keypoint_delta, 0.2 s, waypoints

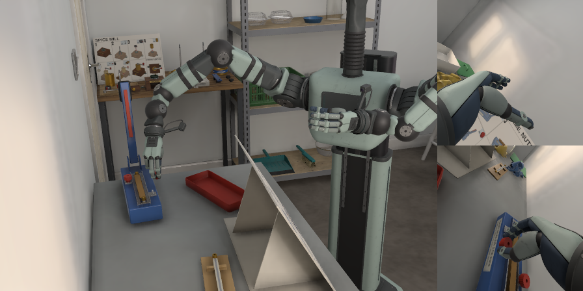R -216 655 1414, 0 100 -1, -11 -1 -99, 19, tips 13 22 104, 20 53 105, 5 55 104, -8 36 47. L 224 399 1191, -97 -17 19, 17 10 98, 81, tips 13 10 103, 18 -89 104, 3 -89 105, -11 -90 102. Base. Camera 755, -1 37 93, 100 4 0

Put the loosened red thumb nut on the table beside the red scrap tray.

R509504542504500484494500518t500509498i500496499m500496498r500499501 L501500501 B500500500
